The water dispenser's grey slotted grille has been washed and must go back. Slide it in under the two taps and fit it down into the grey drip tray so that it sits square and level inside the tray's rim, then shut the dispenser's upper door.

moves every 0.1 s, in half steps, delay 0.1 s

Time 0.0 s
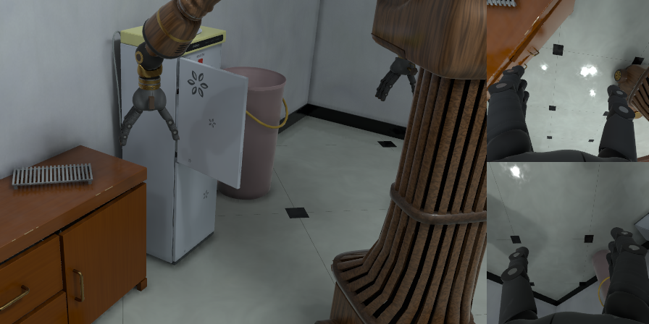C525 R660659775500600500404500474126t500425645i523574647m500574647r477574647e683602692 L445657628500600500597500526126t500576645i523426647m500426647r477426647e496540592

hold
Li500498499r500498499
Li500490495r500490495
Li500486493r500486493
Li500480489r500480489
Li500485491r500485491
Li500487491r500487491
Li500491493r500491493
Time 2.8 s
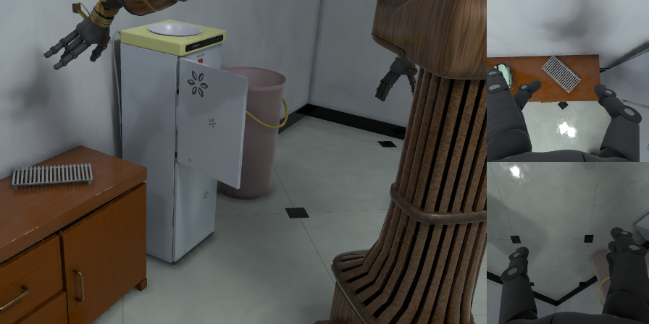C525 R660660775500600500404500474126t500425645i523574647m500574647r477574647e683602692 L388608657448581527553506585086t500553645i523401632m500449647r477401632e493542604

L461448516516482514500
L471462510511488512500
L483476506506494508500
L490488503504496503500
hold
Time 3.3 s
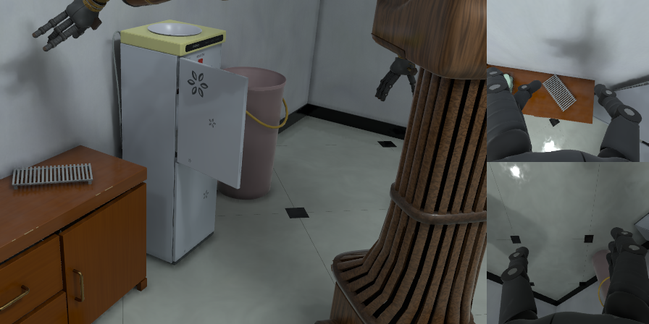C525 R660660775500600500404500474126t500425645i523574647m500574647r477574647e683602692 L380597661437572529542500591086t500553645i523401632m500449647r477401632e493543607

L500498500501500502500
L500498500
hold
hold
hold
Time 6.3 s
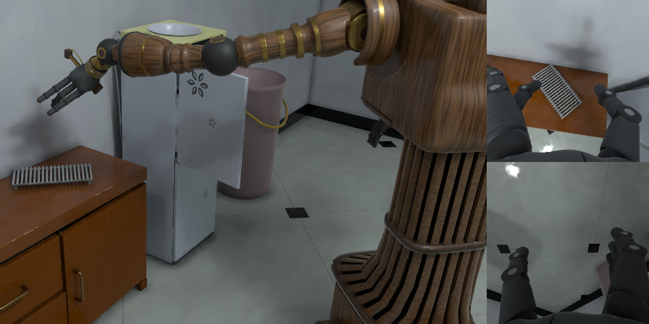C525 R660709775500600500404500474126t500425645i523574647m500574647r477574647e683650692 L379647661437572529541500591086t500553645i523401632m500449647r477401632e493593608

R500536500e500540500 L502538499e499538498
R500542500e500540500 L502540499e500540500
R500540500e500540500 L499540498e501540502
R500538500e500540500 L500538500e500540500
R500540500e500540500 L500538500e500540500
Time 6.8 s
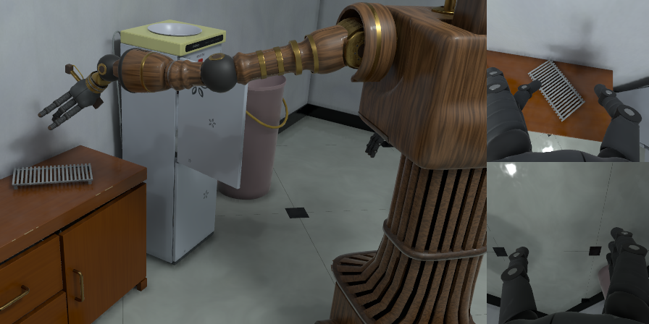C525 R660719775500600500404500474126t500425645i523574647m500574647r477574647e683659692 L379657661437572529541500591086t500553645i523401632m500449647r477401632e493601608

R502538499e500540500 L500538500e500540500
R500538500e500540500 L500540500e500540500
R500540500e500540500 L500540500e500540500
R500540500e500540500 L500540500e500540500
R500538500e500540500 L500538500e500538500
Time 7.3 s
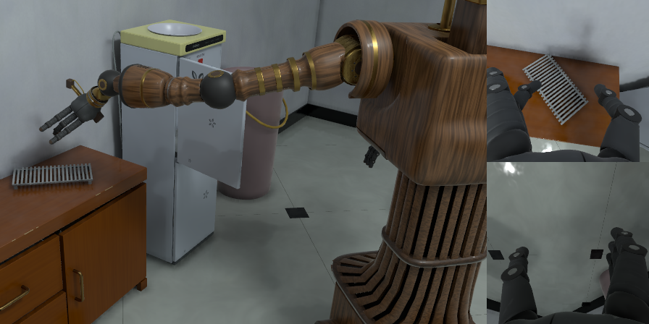C525 R660731775500600500404500474126t500425645i523574647m500574647r477574647e683672692 L379669661437572529542500591086t500553645i523401632m500449647r477401632e493615608

R500536500e500540500 L500536500e499538498
R500540500e500542500 L500538500e500540500
R500540500e500542500 L502540499e500540500
R500540500e500542500 L502540499e500540500
R500542500e500542500 L499540498e500542500
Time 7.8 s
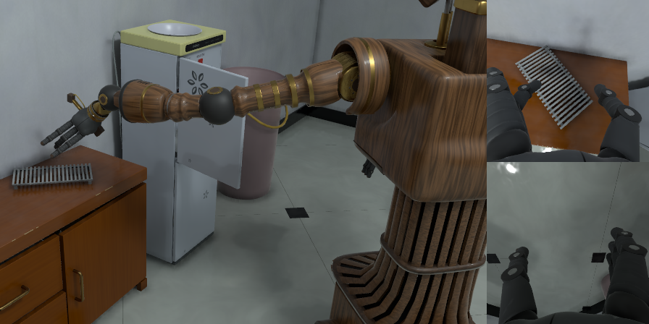C525 R660742775500600500404500474126t500425645i523574647m500574647r477574647e683684692 L379680661437572529541500591086t500553645i523401632m500449647r477401632e493626608

R502542499e500542500 L500540500e500542500
R500536500e500542500 L500536500e500538500
R500528500e500542500 L500530500e498534496
R500522500e500534500 L500522500e498526496
R500516500e500520500 L500516500e499516498
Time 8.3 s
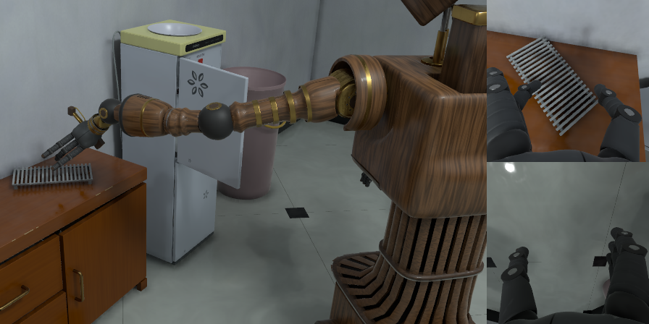C525 R660751775500600500404500474126t500425645i523574647m500574647r477574647e683695692 L379689661437572529542500591086t500553645i523401632m500449647r477401632e493635607

R500510500e500508500 L502508499
L502504499
hold
hold
L503524492500506500500
L504544487498512501500
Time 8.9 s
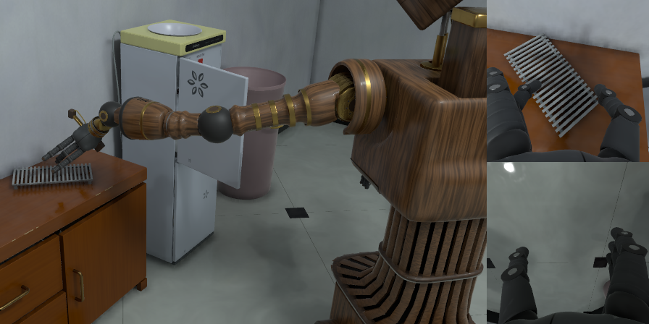C525 R660753775500600500404500474126t500425645i523574647m500574647r477574647e683696692 L379690661437572529542500591086t500553645i523401632m500449647r477401632e493637607

L504548487498510501500
L503538492500506500500
L500530496500504500500
L502526499
L505518506500494500500
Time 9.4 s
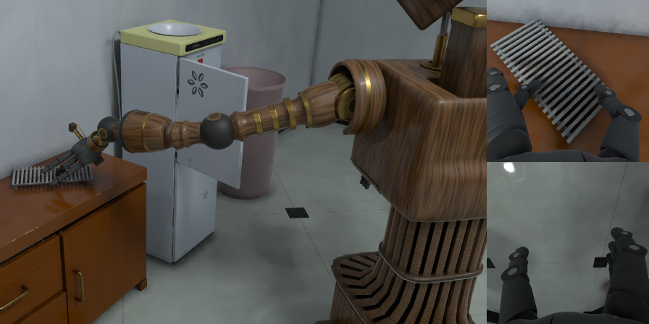C525 R660753775500600500404500474126t500425645i523574647m500574647r477574647e683696692 L380701658439572533548501587086t500553645i523401632m500449647r477401632e494643609

L514518513497488499500
L517518520496482497500
L520512526497478499500
L523512527497476499500
L523512527499476498500m500502500
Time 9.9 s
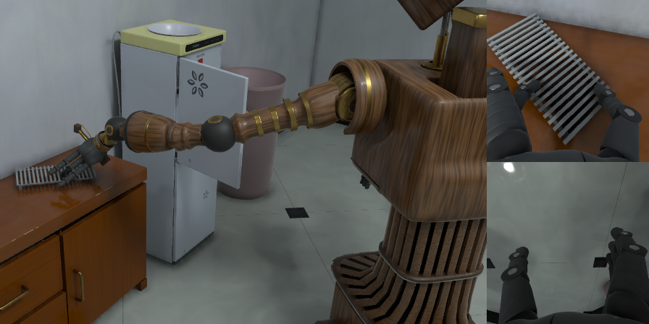C525 R660753775500600500404500474126t500425645i523574647m500574647r477574647e683696692 L384702663435572524536501593087t500552645i523401632m500447647r477401632e495644608

L520512526499474498500t500502501
L520512526497474499500m500503500
L519512528497476499500
L518512527498476496500
L517512525498474496500m500503500
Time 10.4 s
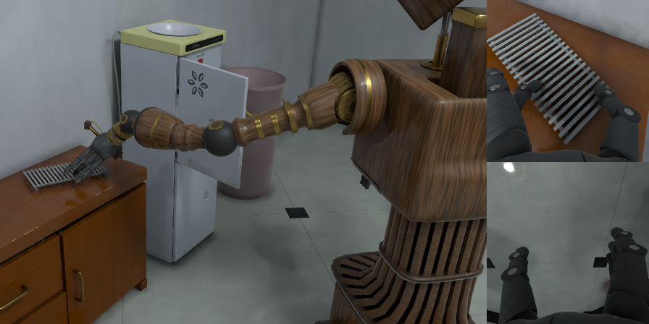C525 R660753775500600500404500474126t500425645i523574647m500574647r477574647e683696692 L389702670431572510514500599087t500553645i523401632m500448646r477401632e497650614

L517512525497474499500
L518512527497476499500
L517512525497476499500
L517512525499474498500t500501499
L517512525498474496500
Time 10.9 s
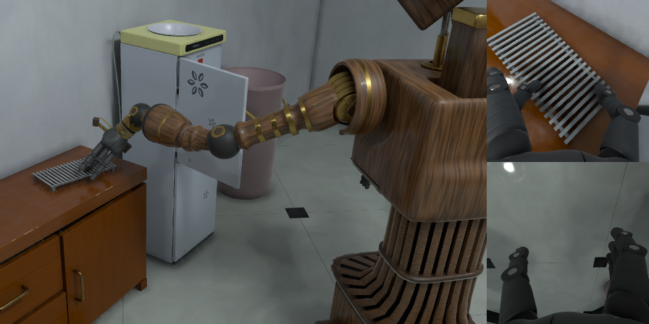C525 R660753775500600500404500474126t500425645i523574647m500574647r477574647e683696692 L393702676431572494492500600087t500553645i523401632m500448646r477401632e499657627

L516510523496474497500
L516510523497476499500m500503501
L515510520499480498500
L510510515499484498500
L507510510499488498500
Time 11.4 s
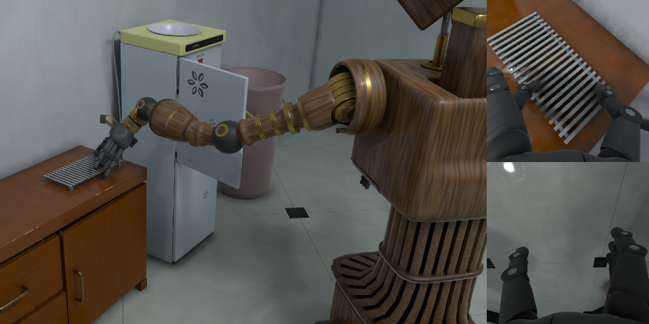C525 R660753775500600500404500474126t500425645i523574647m500574647r477574647e683696692 L396702681434573481473501596087t500554644i523401632m500449647r477401632e502658639

L505510506499492498500t500500501
hold
hold
hold
L501488497t500488500i500498498m500518499r500498498
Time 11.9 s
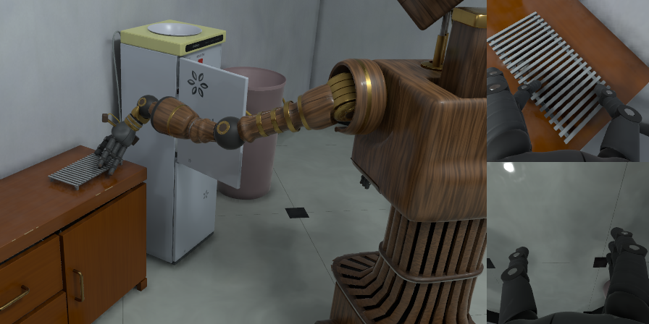C525 R660753775500600500404500474126t500425645i523574647m500574647r477574647e683696692 L397702683435573478468501595087t500553645i523401632m500449647r477401632e503657643

L500468496499502498500t500476498i500501501m500535495r500501501
L496466488498512496500t500466495i500504503m500546488r500504503
L494478483499522494500t500467492i500506504m500539485r500506504
L491488478501528493500t500502501i500495495m500487504r500495495
L491494478501532493500t500507503i500492493m500477509
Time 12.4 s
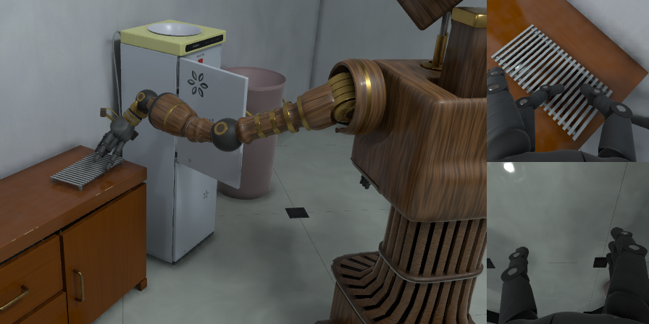C525 R660753775500600500404500474126t500425645i523574647m500574647r477574647e683696692 L397697681436575483476502597014t500524642i523405636m500493637r477405636e500656636

L494494480501530493500t500513504m500474509
L497496490502516495500r500496497
hold
hold
hold
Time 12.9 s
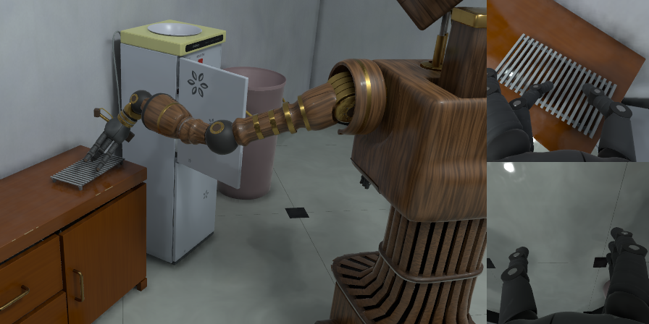C525 R660753775500600500404500474126t500425645i523574647m500574647r477574647e683696692 L395696678437578495495502600047t500533645i523398629m500468647r477397628e497653625

L499498494499508498500m500499500
L496498488500516496500
L496496484502522495500
L496494479501526493500
L495494478500530491500
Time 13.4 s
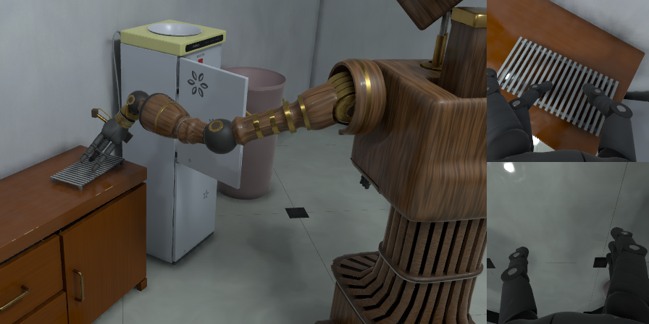C525 R660753775500600500404500474126t500425645i523574647m500574647r477574647e683696692 L395696676439579502506502600049t500534645i523398629m500468647r477397629e496650619

L494494479500532491500
L494494480500530491500
L495494482501526493500
L497496486502520495500
L497496490500514496500
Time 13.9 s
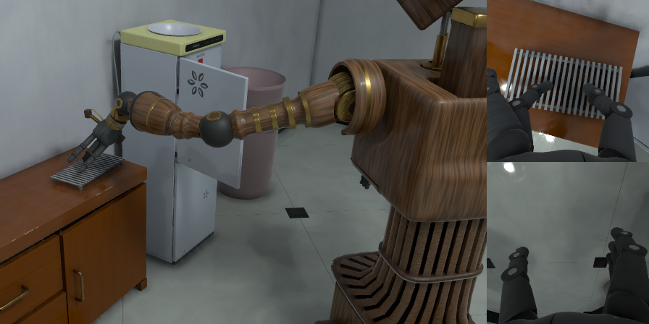C525 R660753775500600500404500474126t500425645i523574647m500574647r477574647e683696692 L394694670449584518535501594049t500534645i523398629m500467647r477397629e493640610

L496498493501508497500
hold
L501500497500502500500
hold
hold
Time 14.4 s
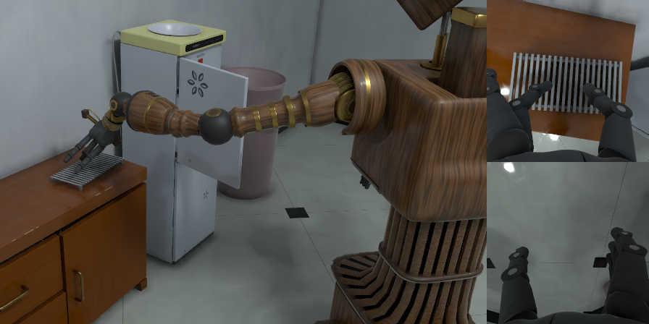C525 R660753775500600500404500474126t500425645i523574647m500574647r477574647e683696692 L393694669451585521540500592049t500534645i523398629m500467647r477397629e493639609

hold
L502514499
L501530497500502500500
L501532497
L500524500
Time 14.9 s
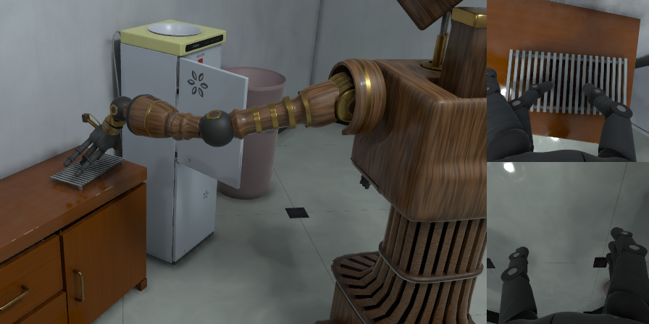C525 R660753775500600500404500474126t500425645i523574647m500574647r477574647e683696692 L393699669452585522541500591049t500534645i523398629m500467647r477397629e494641610

L502522499
L502522499
L499514498
hold
hold
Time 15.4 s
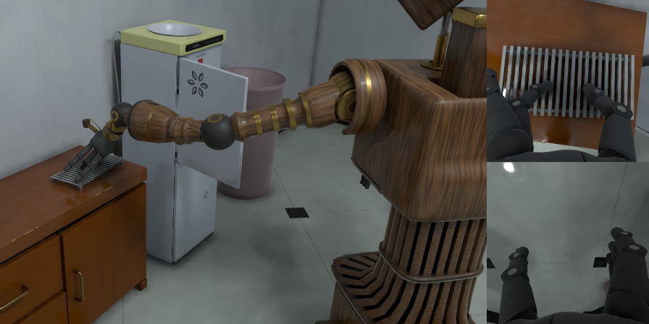C525 R660753775500600500404500474126t500425645i523574647m500574647r477574647e683696692 L394702669451584522541500591049t500534645i523398629m500468646r477397629e494643611

Lt500491500i500499499m500509501r500499499
Lt500484501m500507502
hold
Lm499505501
Lt500490499m499508500
Lm499509500
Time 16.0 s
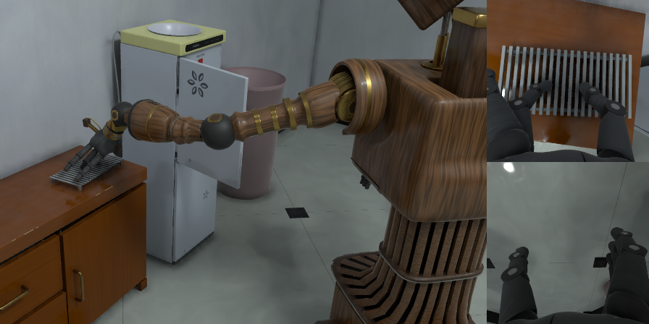C525 R660753775500600500404500474126t500425645i523574647m500574647r477574647e683696692 L394701669451584522541501591044t500528647i523397628m500466649r477396628e494643611

Lm499510500
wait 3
R500496500 L499512498
R500486500e500486500 L499502498e501494506
R500472500e500472500 L501488497e502478504
R498458501e500460500 L499468498e501464502
R500450500e500458500 L500448500e499454498
